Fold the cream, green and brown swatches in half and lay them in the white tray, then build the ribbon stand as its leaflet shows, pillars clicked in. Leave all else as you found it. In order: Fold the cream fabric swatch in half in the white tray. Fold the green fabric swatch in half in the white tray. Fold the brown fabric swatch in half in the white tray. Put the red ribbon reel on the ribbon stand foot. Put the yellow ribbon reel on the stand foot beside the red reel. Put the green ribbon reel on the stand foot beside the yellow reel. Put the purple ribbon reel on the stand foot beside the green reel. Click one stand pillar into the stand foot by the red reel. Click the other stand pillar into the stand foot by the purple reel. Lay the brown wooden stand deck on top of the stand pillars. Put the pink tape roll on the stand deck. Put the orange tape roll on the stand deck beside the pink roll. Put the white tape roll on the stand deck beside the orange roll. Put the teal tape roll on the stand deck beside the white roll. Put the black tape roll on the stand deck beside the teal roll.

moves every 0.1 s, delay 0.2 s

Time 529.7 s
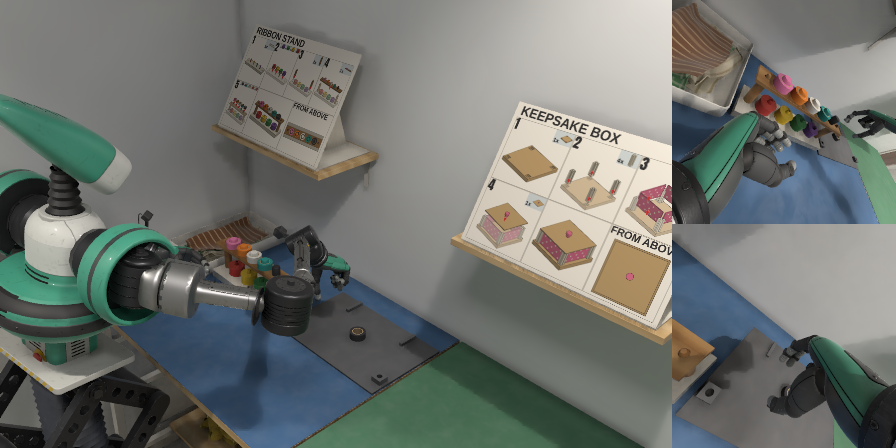C527 R502756649500600500570500571056t515511625i523582626m506582625r490540566l478539559e479695546 L409762685571524433439473425022t515472624i521434626m504434625r487434622l473432609e307756633

R537527480500501500500
R525526487
R512523494
R503514499
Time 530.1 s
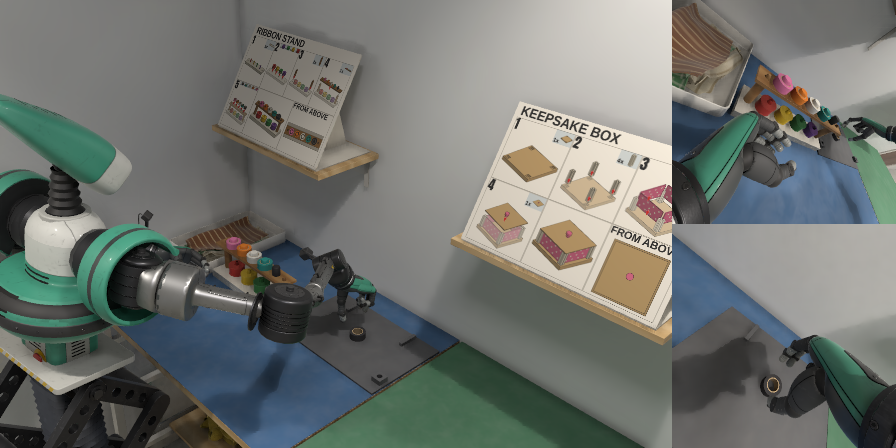C527 R517767641499600500571501570056t515511625i523582626m506582625r490540566l478539559e478697543 L409762685571524433439473425022t515472624i521434626m504434625r487434622l473432609e307756633

hold
hold
hold
hold
hold
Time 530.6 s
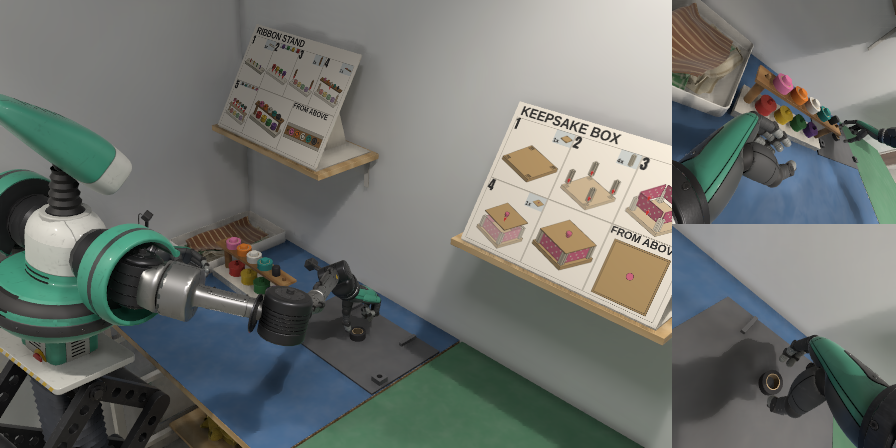C527 R517770641500600500571500571056t515511625i523582626m506582625r490540566l478539559e478699544 L409762685571524433439473425022t515472624i521434626m504434625r487434622l473432609e307756633

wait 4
R500504499
R500508499
R499514499
R499516500
R500516500
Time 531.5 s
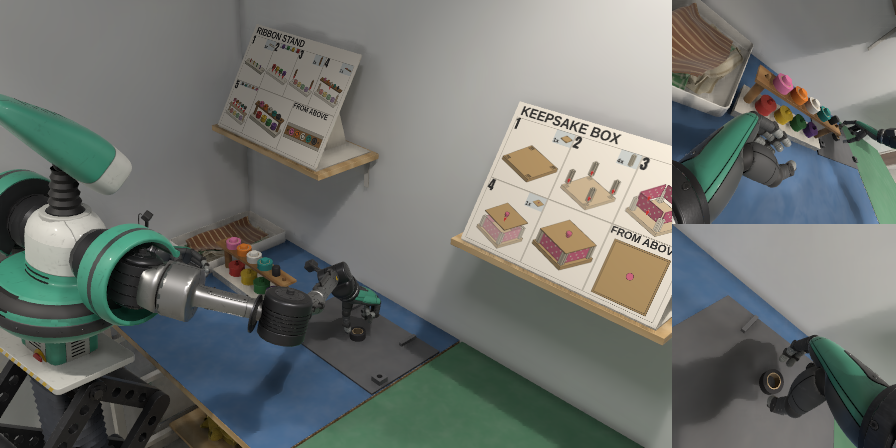C527 R517772641500600500571500571056t515511625i523582626m506582625r490540566l478539559e478700544 L409762685571524433439473425022t515472624i521434626m504434625r487434622l473432609e307756633

R500511500
R500506500
hold
hold
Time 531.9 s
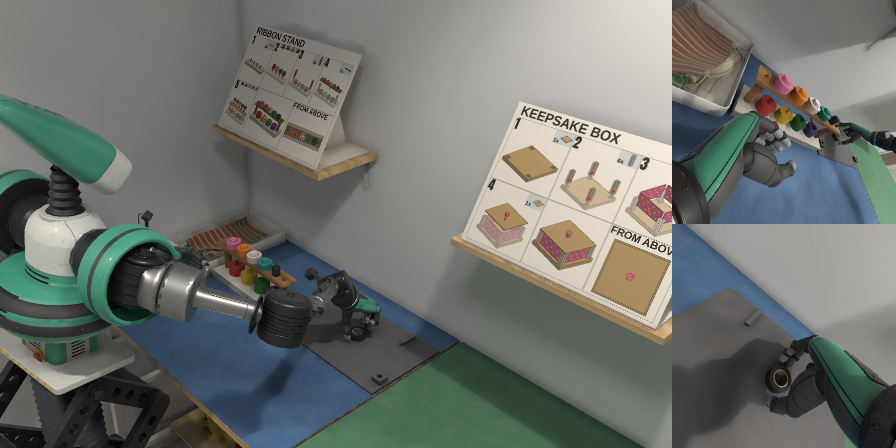C527 R517778641500600500571500571056t515511625i523582626m506582625r490540566l478539559e478702545 L409762685571524433439473425022t515472624i521434626m504434625r487434622l473432609e307756633

hold
Rt500505500i500496500m500495500
hold
Rt500505500i500495500m500495500
Rt500504500i500495500m500495500
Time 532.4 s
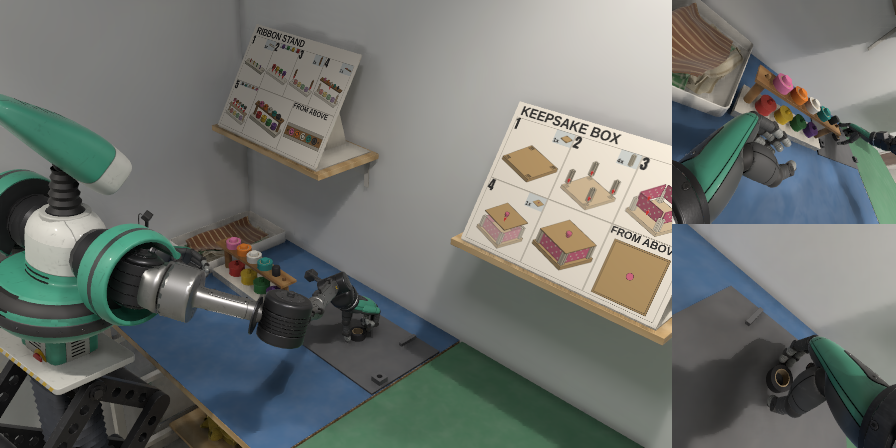C527 R517778641500600500571500571049t515515625i523580626m506579625r490540566l478539559e478702546 L409762685571524433439473425022t515472624i521434626m504434625r487434622l473432609e307756633

Rt500504500i500494500m500495500
Rt500504500i500494500m500495500
Rt500504500i500494500m500495500
Rt500501500i500494500m500495500
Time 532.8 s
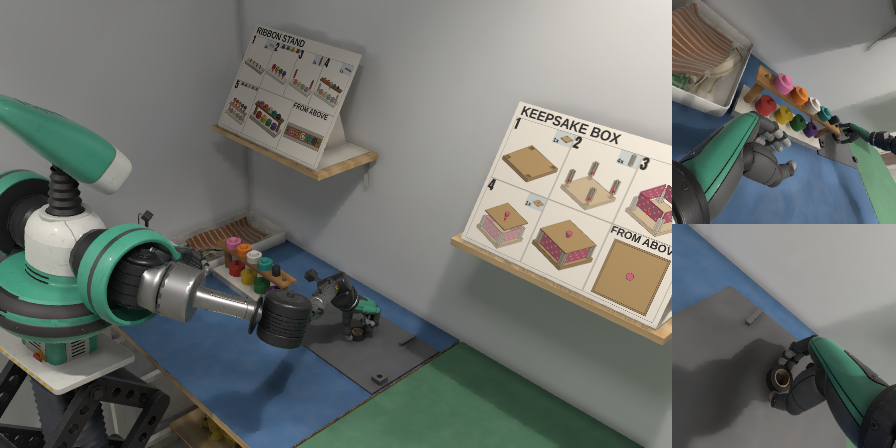C527 R517778641500600500571500571039t515519625i523573626m506573625r490540566l478539559e478702545 L409762685571524433439473425022t515472624i521434626m504434625r487434622l473432609e307756633

Rt500503499i500498499m500499499
Rt500511498i500496499m500497499r500500498l501500499
Rt501518496i499494498m500495498r500500497l501500497
Rt501519496i499492498m500493498
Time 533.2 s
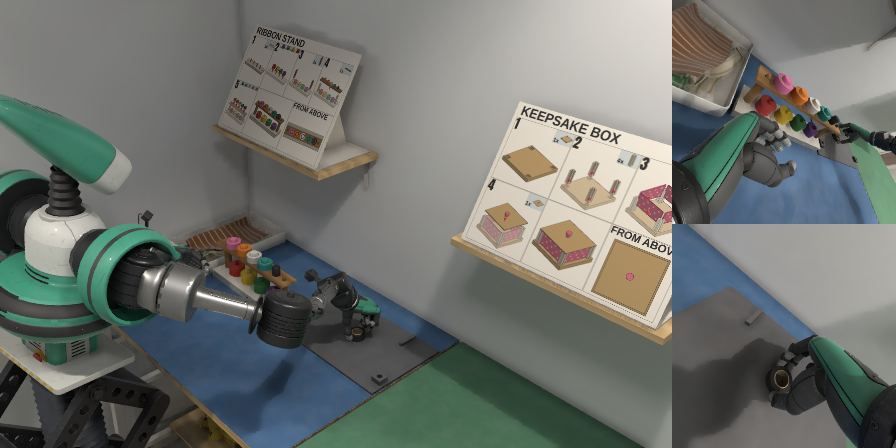C527 R517778641500600500571500571037t515519624i524571625m506571625r490540566l479539559e478702545 L409762685571524433439473425022t515472624i521434626m504434625r487434622l473432609e307756633

Rt502518496i499490498m500491497r500500497l501500497
Rr500500497l501500498
Rl500500498
Rt501512498i499493499m500494499r500500497l500500498
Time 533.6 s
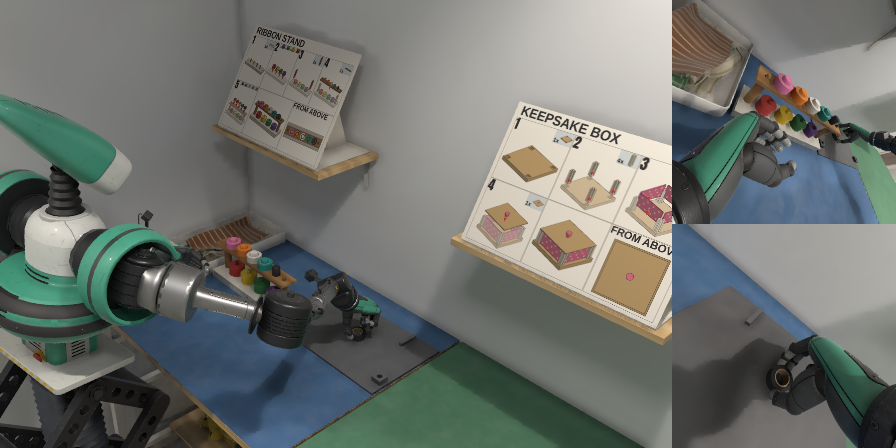C527 R517778641500600500571500571035t515521624i524571625m506571625r491540562l479539556e478702545 L409762685571524433439473425022t515472624i521434626m504434625r487434622l473432609e307756633

Rl500500498
R499498499r500501497l500501498
R499490500l500501498
R499479501
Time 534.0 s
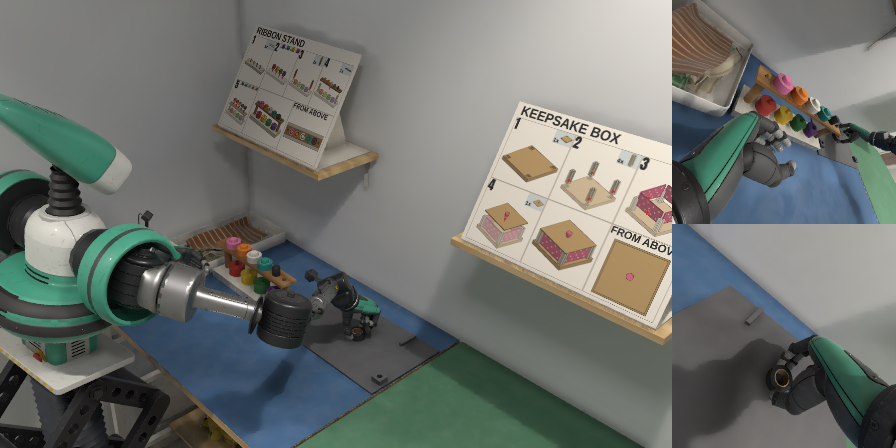C527 R517778641500600500571500571035t515521624i524571626m506571625r491540559l479539553e478701545 L409762685571524433439473425022t515472624i521434626m504434625r487434622l473432609e307756633

R491468505r499501499l500501499e502487495
R481463508e502486495
R471463512500499500500t502513498m500494498r499501499l500501499e502487499
R466465514t502515497i499492498m500493498r500501499e501491501
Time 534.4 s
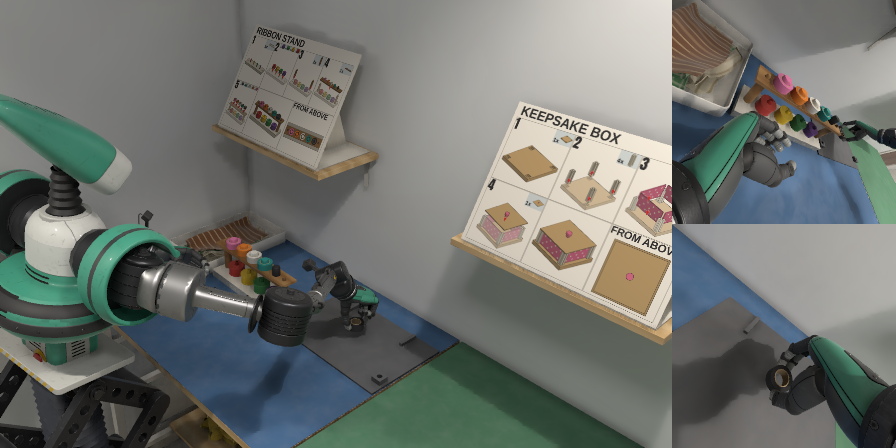C527 R514767642500600500571500570035t515521624i524571626m506571625r490541557l479541551e478697543 L409762685571524433439473425022t515472624i521434626m504434625r487434622l473432609e307756633

R464466515500498500500t502517496i499491497m500492497
R464466516t501518496i499490497r500501499
R463467516
R463468517499499501500i499491498
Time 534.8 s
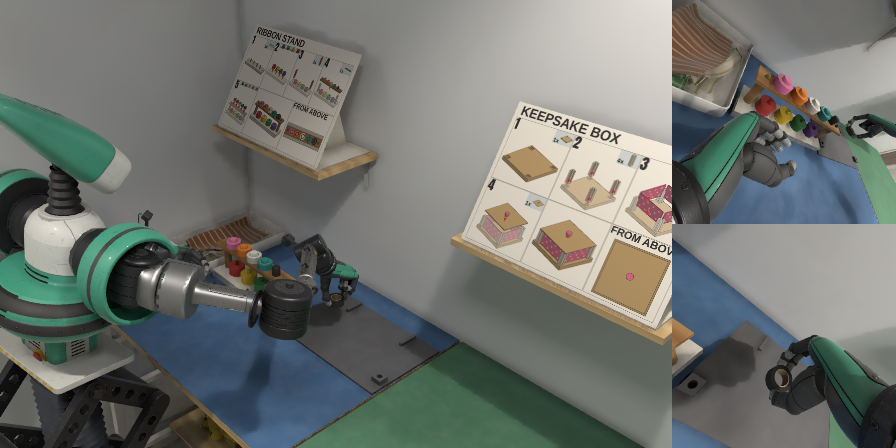C527 R500753648501600500570499572035t516521624i524570625m507570625r490542556l478541551e479694544 L409762685571524433439473425022t515472624i521434626m504434625r487434622l473432609e307756633

R462477521
R461487528500499501500e501498531
R460494532t501515497i499492499m499494498e500499536
R460495533t501513498i499493499
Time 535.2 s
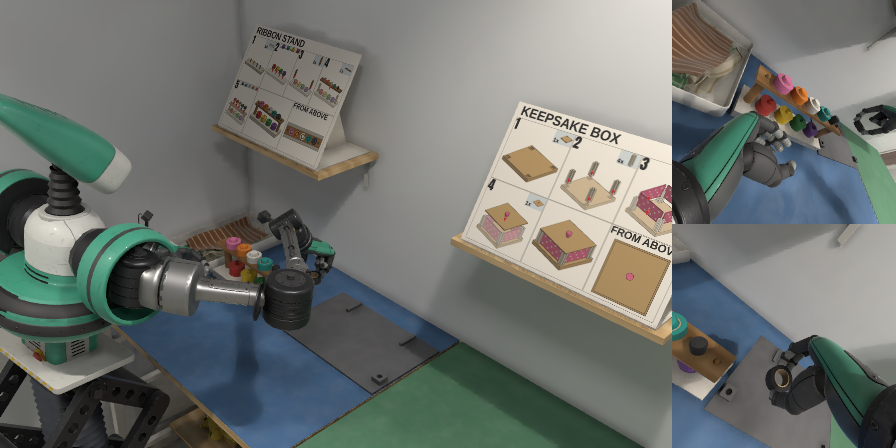C527 R485743657500600500569500572035t516521624i524570625m507570625r490543556l478541551e479693553 L409762685571524433439473425022t515472624i521434626m504434625r487434622l473432609e307756633

R460497532m500495499
R462499531
R470504526
R480508518
